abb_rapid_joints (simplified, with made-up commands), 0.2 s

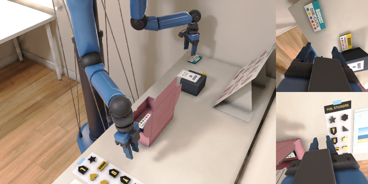R joints 30 5 92 6 -87 -30, 464 -410 119, 21 0 -98, 0 -100 0, 30. L joints 43 -6 105 0 -98 14, 313 430 113, 0 0 -100, 83 -56 0, 74. Torso joints 827. Base. Camera 830 -914 937, -43 64 -64, 83 56 0
T_ROB_R: MoveAbsJ [30.1,5.2,92.1,6.1,-87.0,-29.9], v10, fine, tool0;
T_ROB_R: g_MoveTo 29.8;
T_ROB_L: MoveAbsJ [42.5,-6.4,104.8,0.0,-98.1,13.6], v10, fine, tool0;
T_ROB_L: g_MoveTo 74.1;
Set_torso [827.4];
Set_base [0.0,0.0,0.0];

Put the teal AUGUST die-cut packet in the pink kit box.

T_ROB_L: MoveAbsJ [46.6,-2.3,94.6,-0.1,-92.1,23.0], v300, fine, tool0;
Set_base [-0.1,-0.1,0.0];
